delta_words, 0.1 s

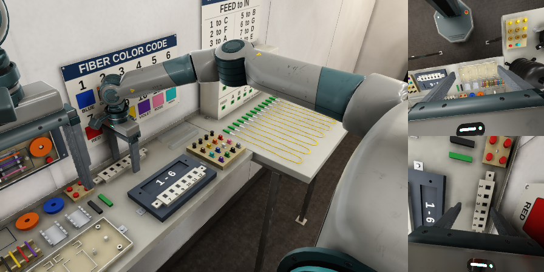R -253 593 717, -3 100 2, -80 -3 60, 88. L -230 310 277, 0 100 0, -65 0 -76, 128. Base. Camera 627, 0 56 83, 100 0 0

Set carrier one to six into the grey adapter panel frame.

R down 12 L right 0 tipaway 0 B500500500
